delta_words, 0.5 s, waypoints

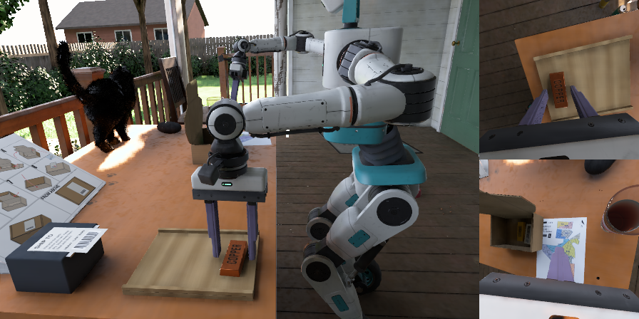R -44 274 1431, -20 93 -31, 14 34 93, 0. L -27 383 528, 0 100 0, -98 0 18, 58. Base. Camera 413, -2 35 94, 100 5 0

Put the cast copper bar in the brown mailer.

R right 0 open 1 L down 9 tipaway 0 close 40 B500500500
